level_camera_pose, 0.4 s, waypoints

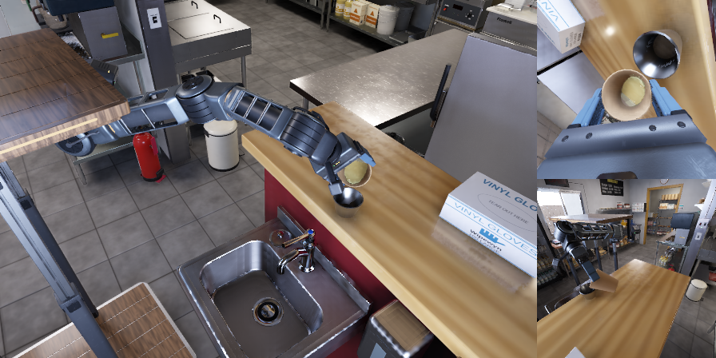R 202 569 670, 61 71 36, -74 67 -7, 76. Camera 1915, 0 67 75, 100 0 0
R551642417561571536426567493076

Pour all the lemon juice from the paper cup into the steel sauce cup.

R550642417562566542427569499075
